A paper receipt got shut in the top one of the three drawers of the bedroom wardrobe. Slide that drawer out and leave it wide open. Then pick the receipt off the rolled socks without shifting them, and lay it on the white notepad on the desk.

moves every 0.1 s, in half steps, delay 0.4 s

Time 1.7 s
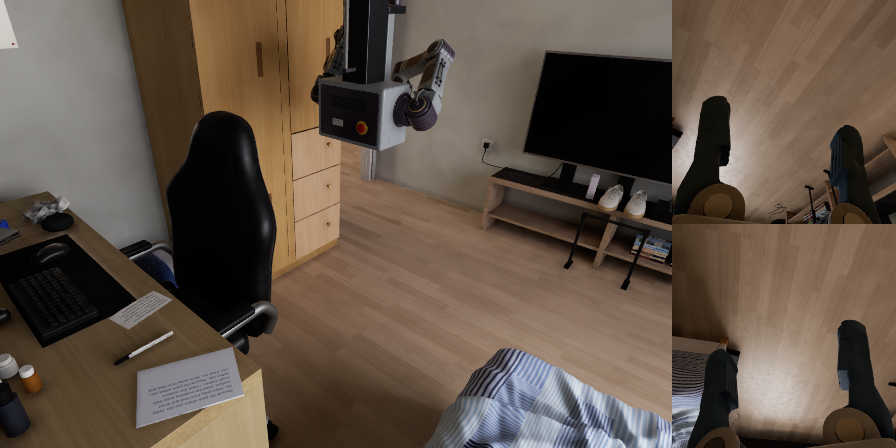C528 R568616698500600500528500596072e593533651 L501617759505600502542496591072e512523712

hold
B501500504
B503500515
B505500528
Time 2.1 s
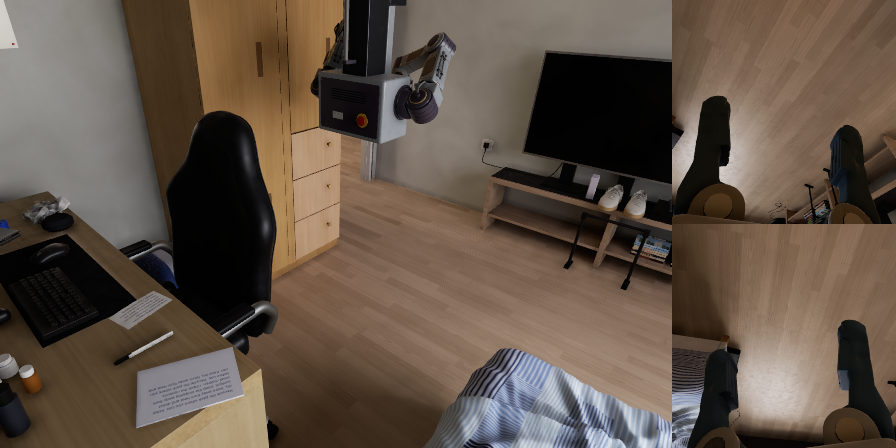C528 R568614698500600500528500596072e593531651 L501615759505600502542496591072e513521713

B507501541
B509501553
B511501562
B513501569
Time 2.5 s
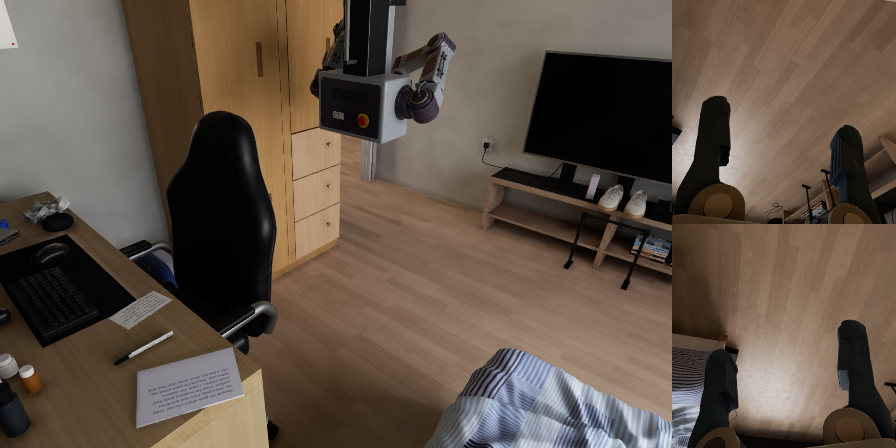C528 R567614700500600500525500597072e593531653 L498615758505600502539496592072e511521713

B514502574
B514502576
B514502576
B513501573
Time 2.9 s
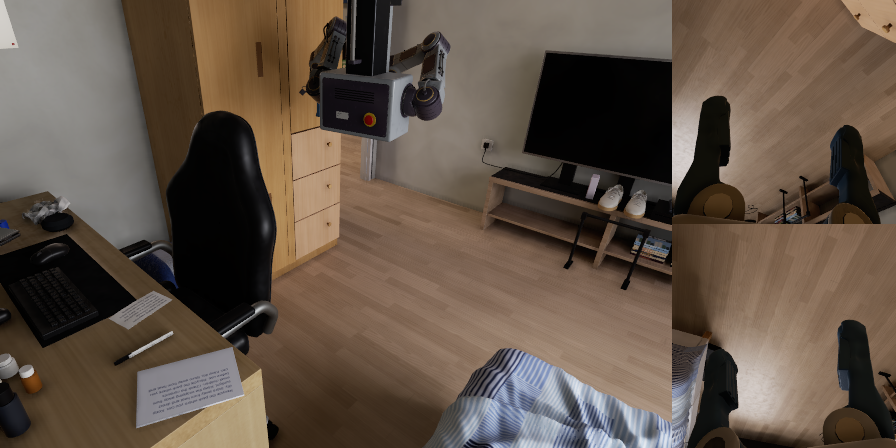C528 R558614709500600500509500600072e592531666 L480615756505600503524496597072e502521713

B512501567
B510501559
B509501549
B507501538
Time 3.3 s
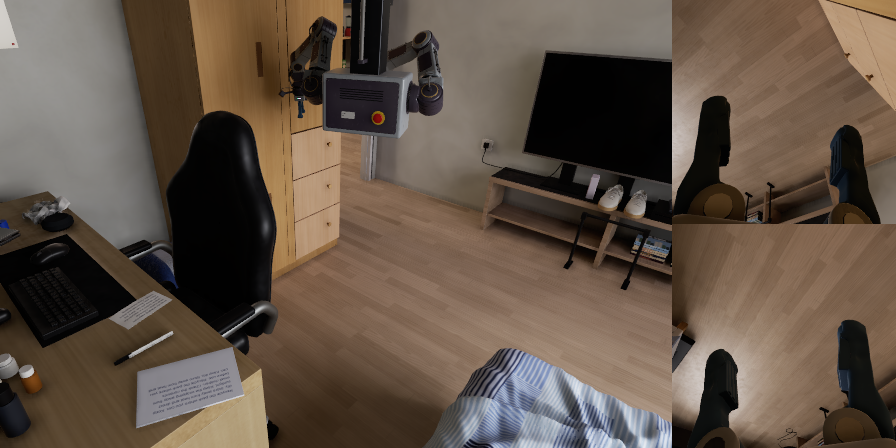C528 R541614721500600500484500599072e584531690 L454615747504600504499496600072e485521710

B505500525
B502500512
B502500507
B507499514
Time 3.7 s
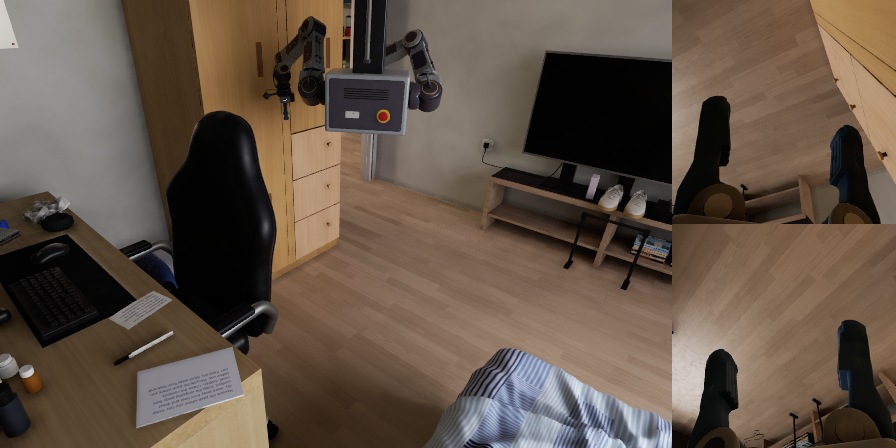C528 R531614725500600500470500595072e578531699 L441615738503600504485496599072e477521707

B514499528
B520498541
B525498551
B529498561
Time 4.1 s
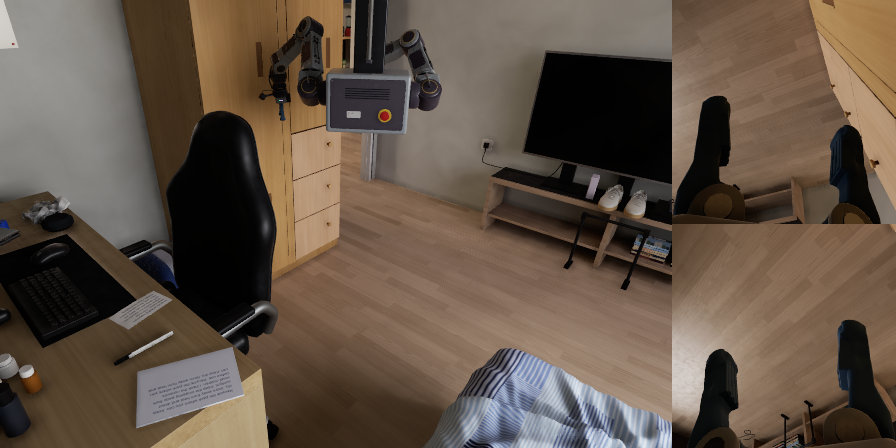C528 R528614726500600500466500594072e576531703 L438615736503600504480496598072e474521706

B533499568
B535499573
B537498576
B537498578
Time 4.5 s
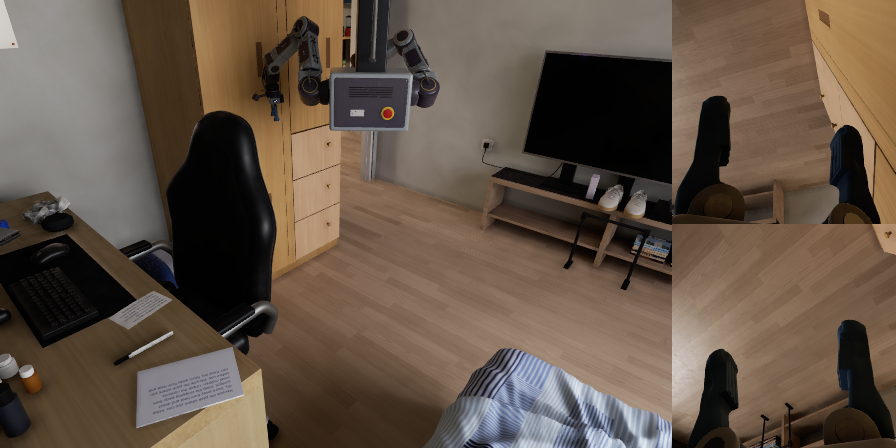C528 R519614735500600500454500589072e571531716 L429615732502600505468496595072e470521707

B537499576
B535499572
B532498567
B528498559
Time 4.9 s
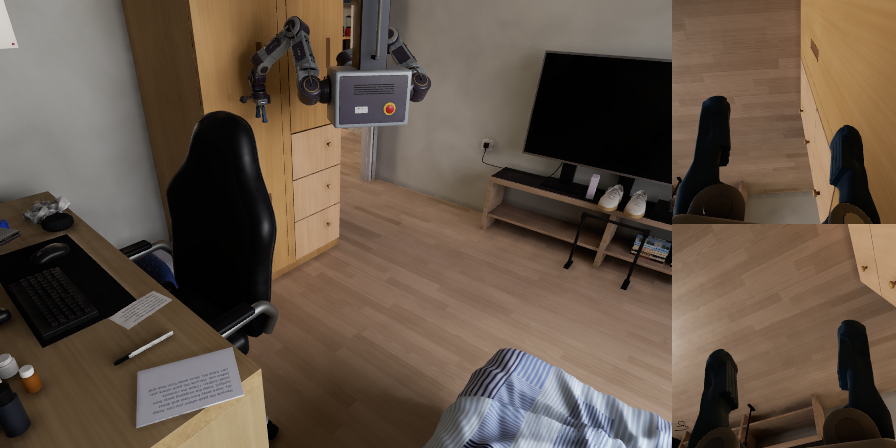C528 R502614745500600500436500577072e557531738 L414615723501600505448496585072e460521707

B523499549
B518499538
B513499527
B507499514
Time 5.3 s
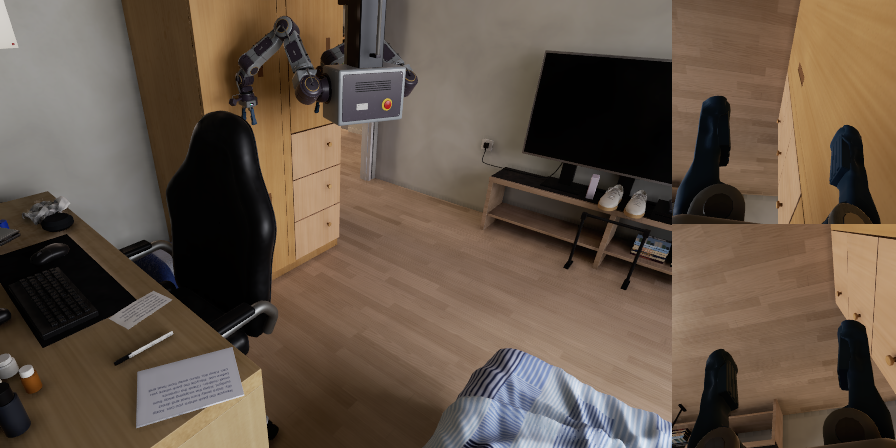C528 R482614752500600500420500560072e535531759 L402615710500600506430496571072e449521705

hold
hold
hold
hold
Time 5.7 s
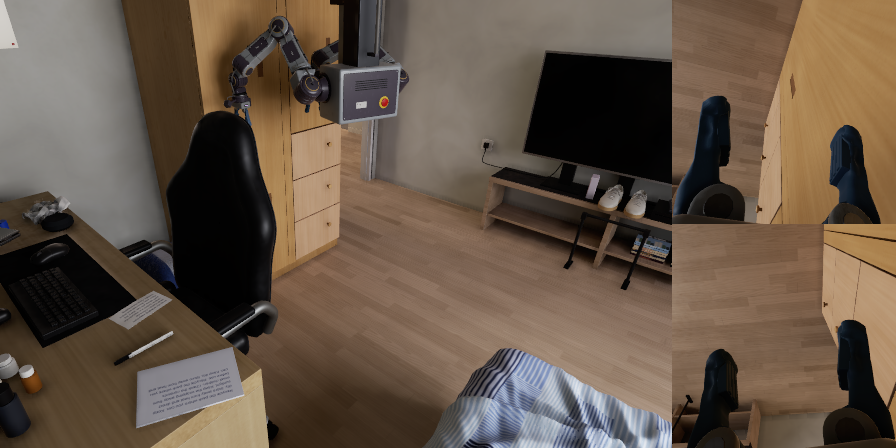C528 R474614754500600500415500553072e527531765 L398615705500600506424496565072e446521704

hold
hold
hold
R496502498496500502500
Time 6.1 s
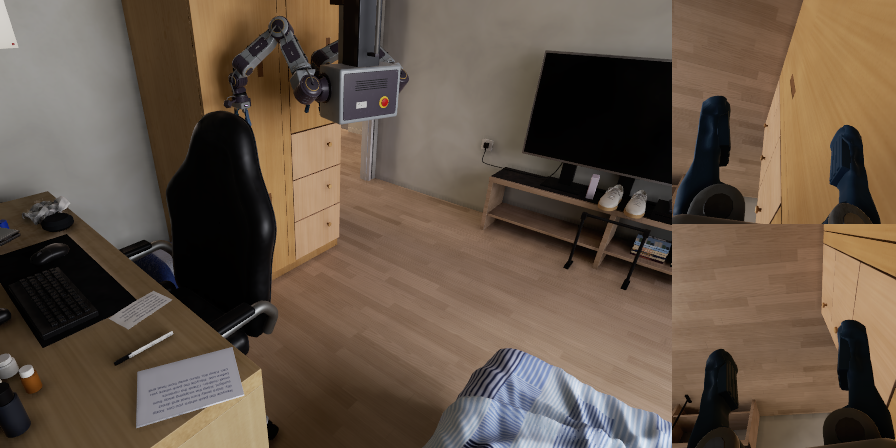C528 R474614753500600500415500553072e526531765 L398615705500600505424496565072e445521704

R488506494488500508500
R474510488478500518500
R460514484466502528500
R446514482456508540500e532562584
R434512490446516550500e544588600
R428510510442528558500e560612608
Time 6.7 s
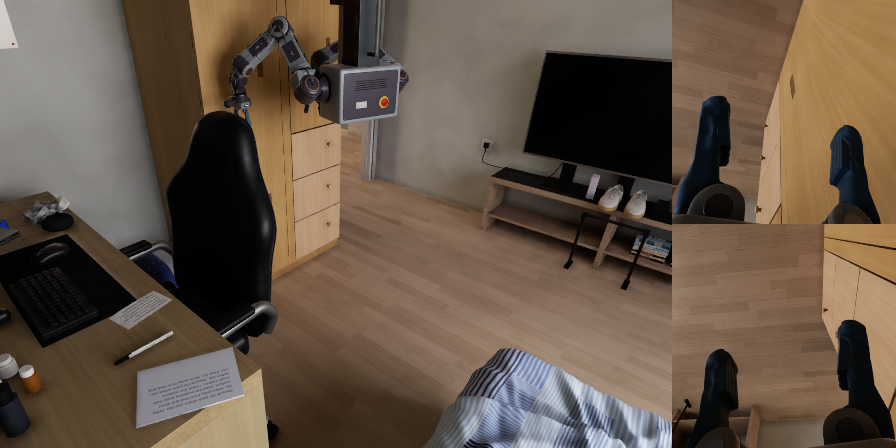C528 R473615753497600496415500553072e527532766 L398615705500600505424496565072e445521704

R428510540438544564500e580632606
R438514580440562564500e602648596
R460528624444580562500e622658578
R494552666452596552500e640658552
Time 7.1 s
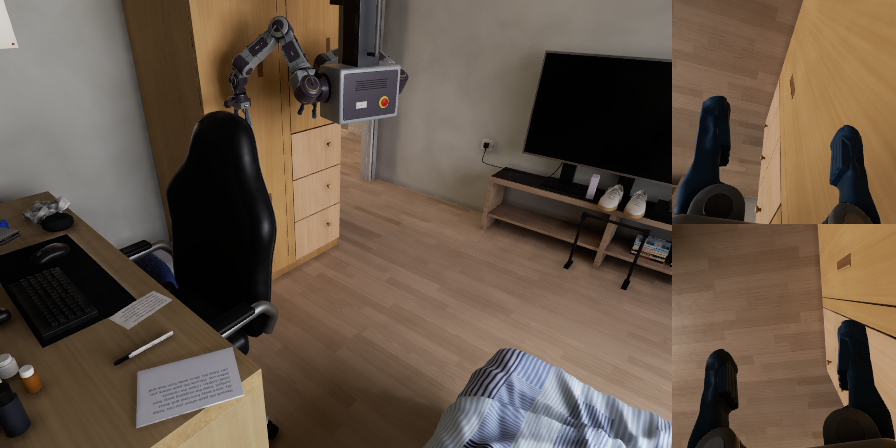C528 R464617750474592472418494558072e531541778 L398615705500600505424496565072e445521704

R538580698460608542500e650650526
R586606716470614528500e656636500
R634626714480614514500e656614478
R674636698488610500500e648588462
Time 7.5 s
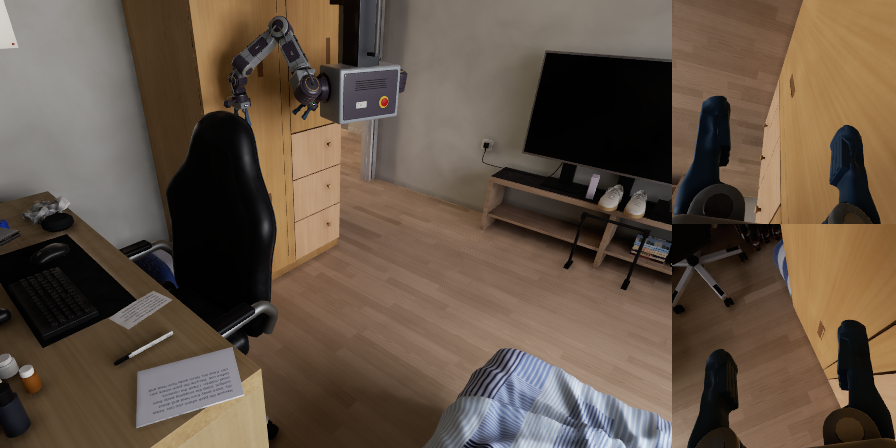C528 R454620764432563463447493585072e545564794 L398615705500600505424496565072e445521704

R700634670494602490500e636562454
R706618636498590484500e618538452
R692596604502574482500e596522456
R662572572504558482500e572510464
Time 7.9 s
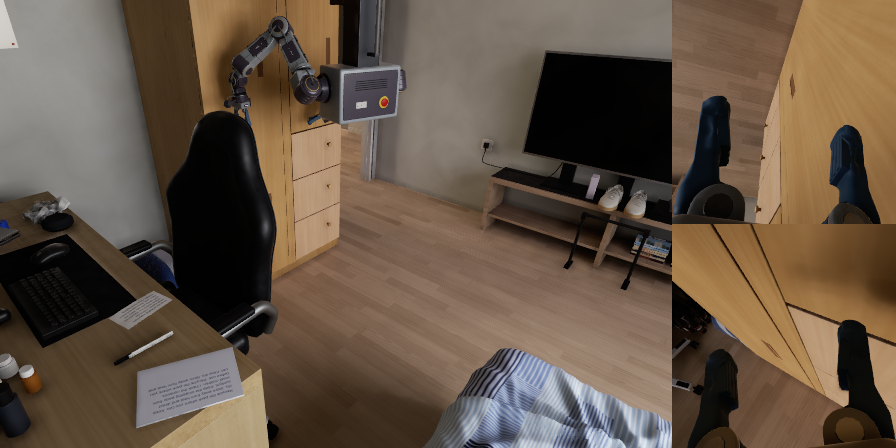C528 R468637799412547505509506599072e570587796 L398615705500600505424496565072e445521704

R618548546504540486500e548504474
R570526524502524492500
hold
R510504504500504498500
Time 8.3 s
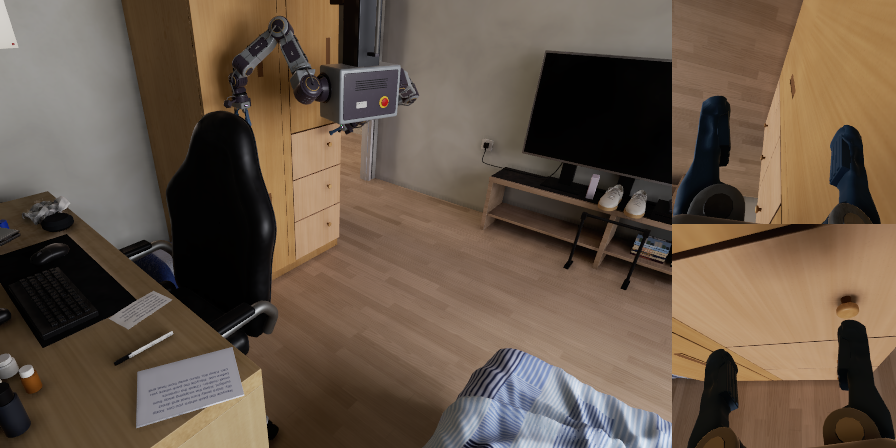C528 R501656821429554545556504583072e591595789 L398615705500600505424496565072e445521704

hold
hold
R500500500
R498502502500500500478
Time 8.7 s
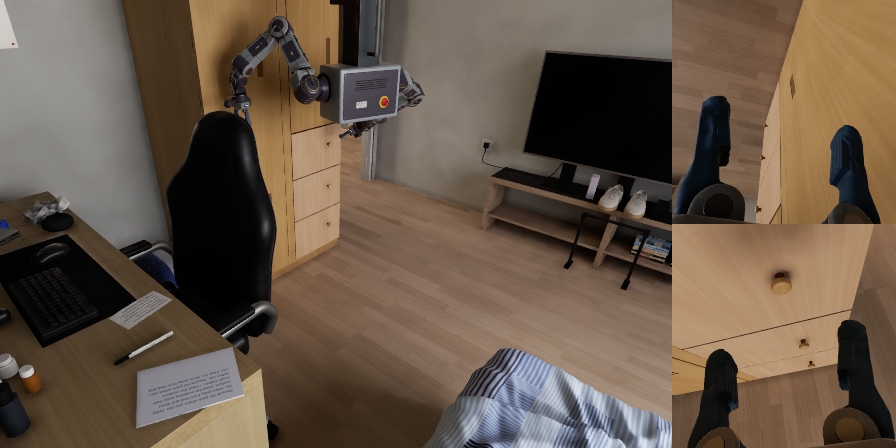C528 R513660825439557555567500574072e598595785 L398615705500600505424496565072e445521704

R486514510
R470528524
R450546540
R436558552
R426566556500500498500
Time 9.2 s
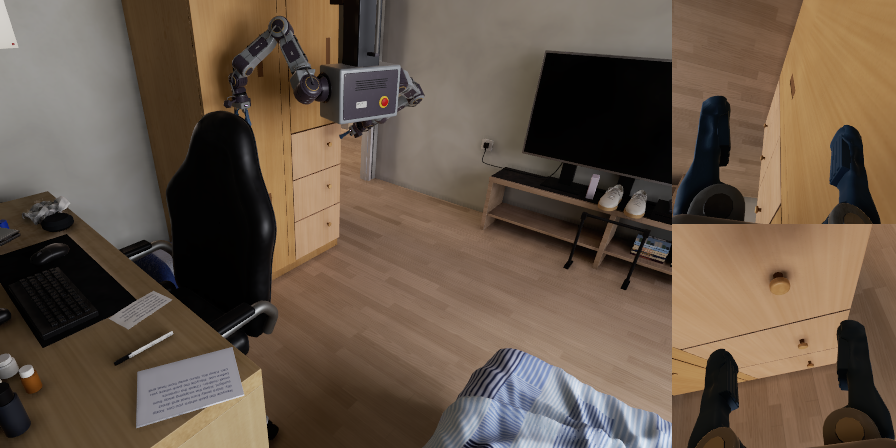C528 R513661825439557555567500574069e598595785 L398615705500600505424496565072e445521704

R426566558
R434558552
R446550542
R460538532
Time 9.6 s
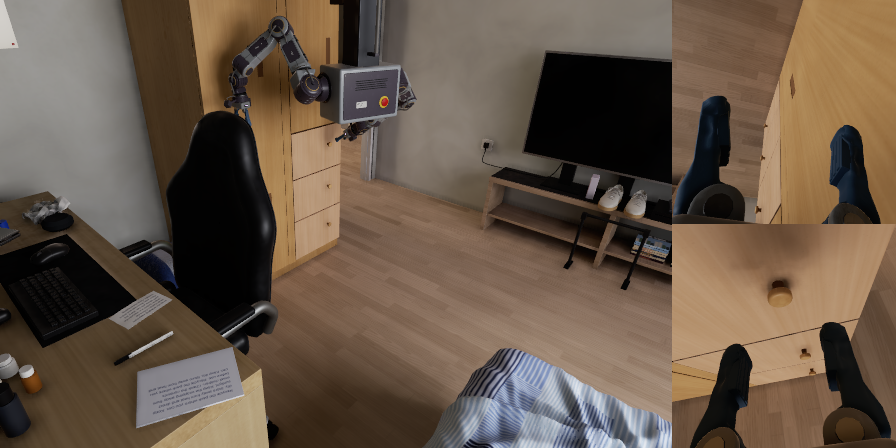C528 R505669832439557554567500575050e588600787 L398615705499600505424496565072e445521704

R470530526
R480520518
hold
hold
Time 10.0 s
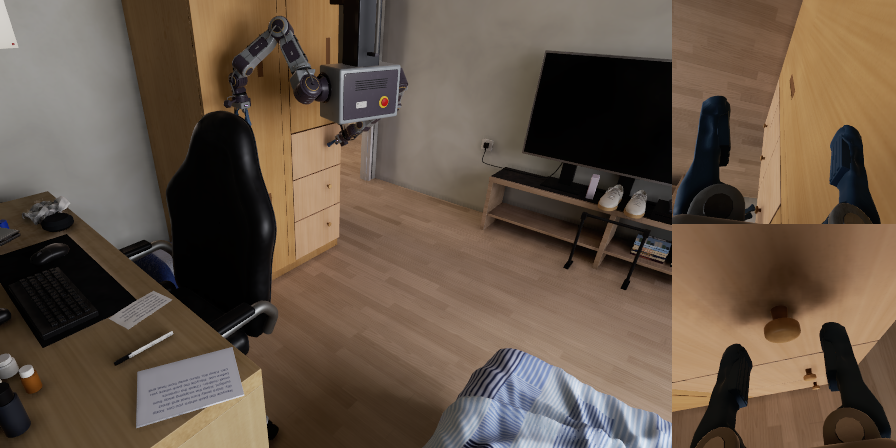C528 R494678841439558554566500575050e570608787 L398615705499600505424496565072e445521704

R500500500500500500460
R500500500500500500460
R500500500500500500460
R500500500500500500460
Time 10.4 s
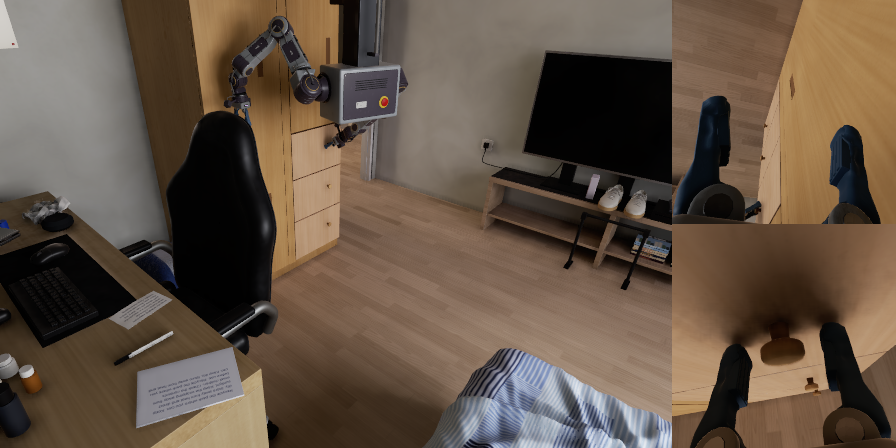C528 R490682844439558554567500575050e561611785 L398615705499600505424496565072e445521704

R500500500500500500462
hold
hold
hold
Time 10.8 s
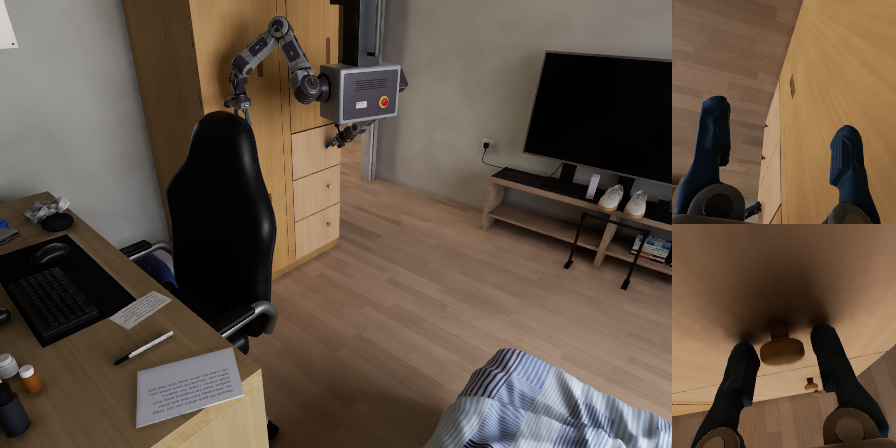C528 R490682844439558554567500575034e561611785 L398615705500600505424496565072e445521704

hold
hold
hold
hold
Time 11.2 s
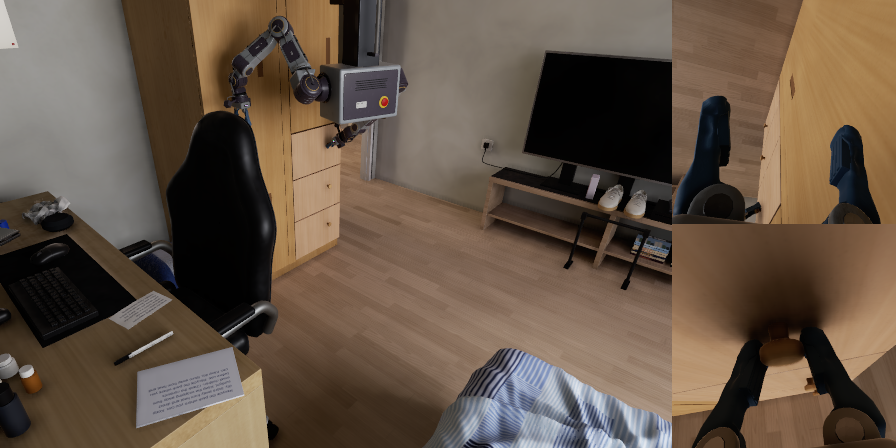C528 R490682844439558554567500575024e561611785 L398615705500600505424496565072e445521704

R516500484
R536498468
R562498446
R578498430
R588498422e608488492
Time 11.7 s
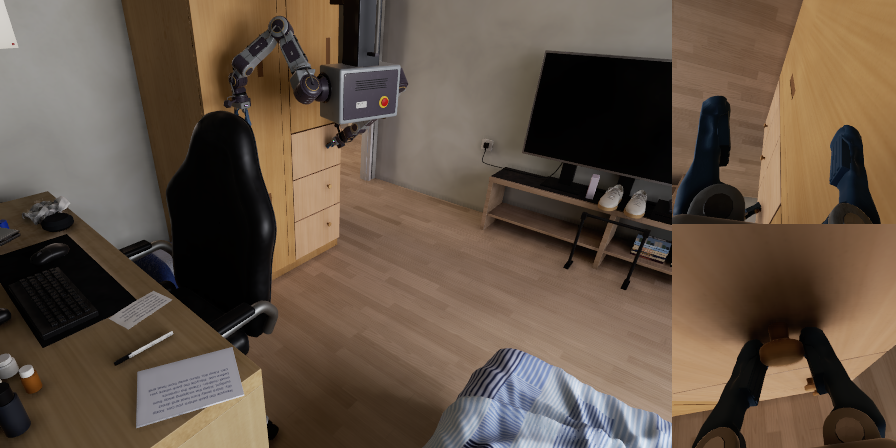C528 R490682844439558554567500575023e560611785 L398615705500600505424496565072e445521704

R590498420e602488484
R592498418
R592498418
R594498418
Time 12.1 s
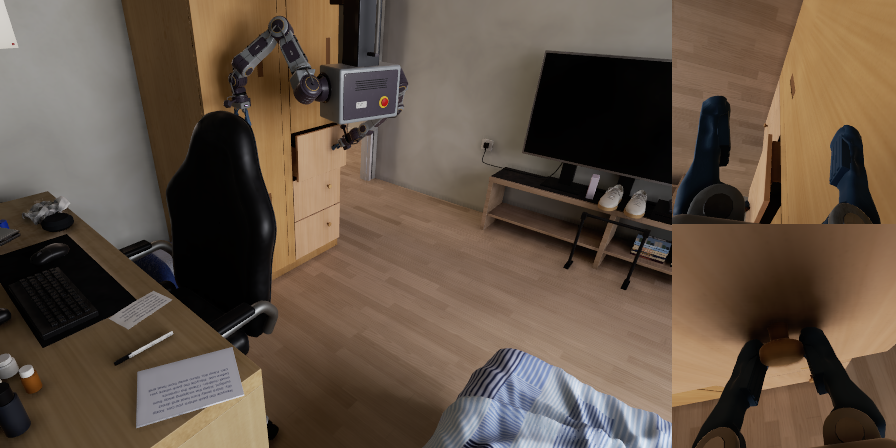C528 R501682835439558555567500574023e573609786 L398615705500600505424496565072e445521704

R594500416
R594500416
R594500416
R594500416
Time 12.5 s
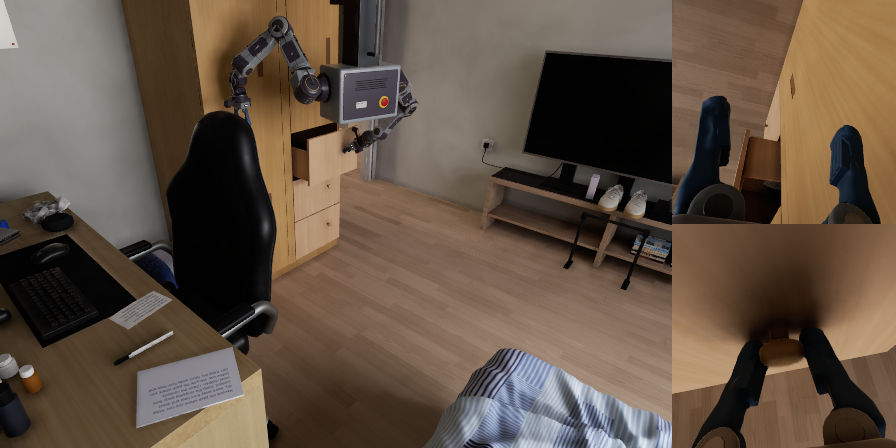C528 R517682820439558555567499575023e590607782 L398615705500600505424496565072e445521704

R596500416
R596500414
R596500414e544486466
R594500416
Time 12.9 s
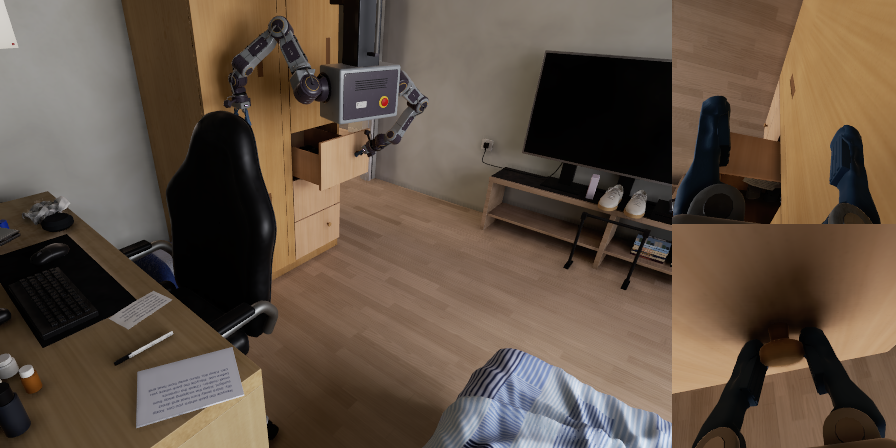C528 R533682806439557555567499575023e602603778 L398615705500600505424496565072e445521704

R590500420
R574500434
R556500450
R532500472
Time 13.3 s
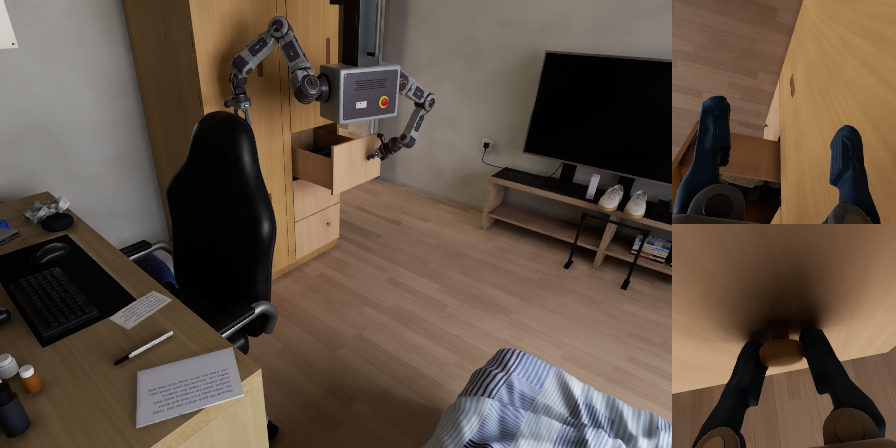C528 R551682790439557555567500575023e611600771 L398615705500600505424496565072e445521704

hold
R506500494
hold
hold
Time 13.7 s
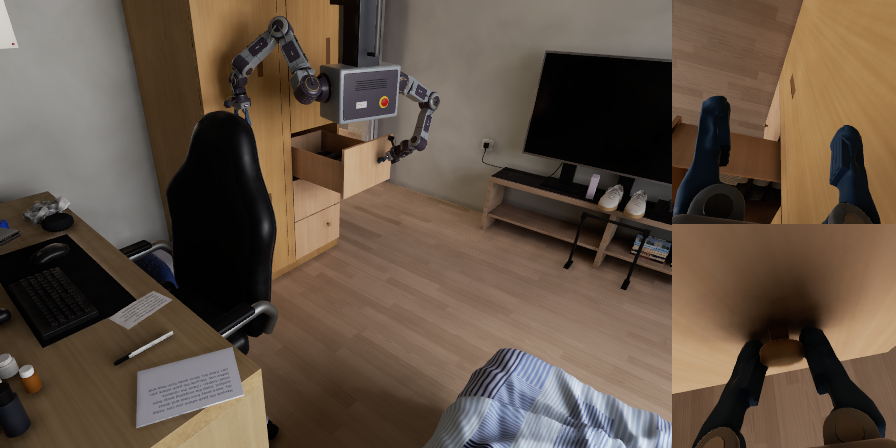C528 R561682781439557555567500575023e614600768 L398615705500600505424496565072e445521704

R504500496500500500519
hold
hold
hold
hold
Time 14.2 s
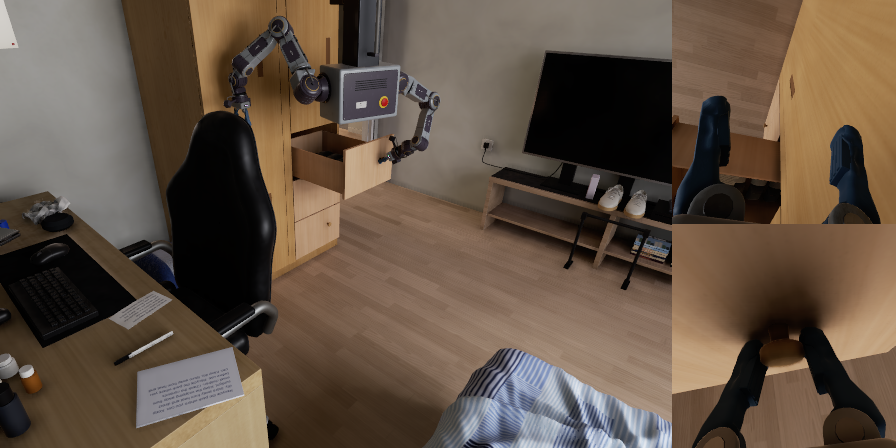C528 R562682780439557555567500575023e614600767 L398615705500600505424496565072e445521704

hold
R500496500500500500516
R506480494
R514458488498500500500
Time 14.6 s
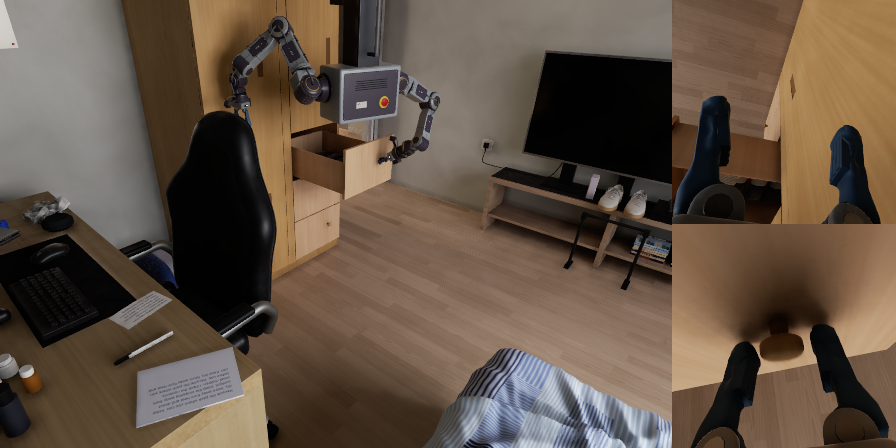C528 R562682780439557555567500575042e614600767 L398615705500600505424496565072e445521704

R524428484494498502500
R530404488488496504500
R530394500478492508500
R526392512468488512500
